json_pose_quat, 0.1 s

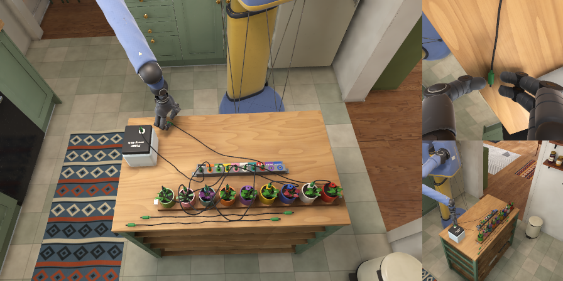R 409 -721 913, -1 0 -100, 61 -79 -1, 24, tips 0 -24 159, 15 23 160, -15 23 161. Base. Camera 1236 -768 2071, -48 15 -87, 37 93 -4
{"arm": {"position": [0.409, -0.721, 0.913], "rotation": [0.002, -0.947, -0.322, 0.004], "gripper": 0.024, "thumb": [0.000, -0.024, 0.159], "index": [0.015, 0.023, 0.160], "middle": [-0.015, 0.023, 0.161]}, "base": [0.000, 0.000, 0.000]}

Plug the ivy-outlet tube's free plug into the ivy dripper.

{"arm": {"position": [0.409, -0.720, 0.911], "rotation": [0.001, -0.946, -0.325, 0.003], "thumb": [0.000, -0.024, 0.158], "index": [0.015, 0.022, 0.160]}, "base": [0.000, 0.000, 0.001]}
